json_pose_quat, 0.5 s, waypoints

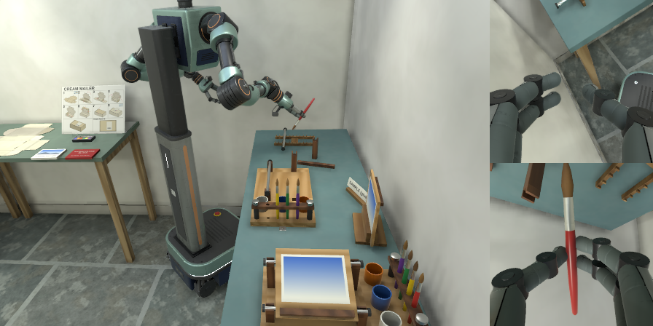R 371 -394 208, 68 -30 -67, 32 94 -11, 6, tips 0 -12 145, 12 11 146, -12 11 146. L 283 153 192, 44 -57 -70, -90 -27 -34, 22, tips 0 20 146, 12 -19 147, -12 -19 146. Base. Camera -733 -1390 767, 53 70 -48, 78 -63 -6
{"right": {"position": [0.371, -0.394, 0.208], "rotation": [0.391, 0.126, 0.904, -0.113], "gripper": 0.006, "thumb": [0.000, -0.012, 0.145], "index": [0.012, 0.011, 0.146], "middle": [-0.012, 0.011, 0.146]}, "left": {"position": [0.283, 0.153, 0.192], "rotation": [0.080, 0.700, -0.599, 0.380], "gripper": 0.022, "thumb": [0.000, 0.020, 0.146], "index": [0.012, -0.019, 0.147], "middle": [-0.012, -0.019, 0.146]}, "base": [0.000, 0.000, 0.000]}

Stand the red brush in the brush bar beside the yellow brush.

{"right": {"position": [0.344, -0.425, 0.216], "rotation": [0.414, -0.155, 0.856, -0.268], "gripper": 0.000, "thumb": [0.000, 0.008, 0.135], "index": [0.012, -0.005, 0.139], "middle": [-0.012, -0.005, 0.139]}, "left": {"position": [0.284, 0.154, 0.191], "gripper": 0.021}}
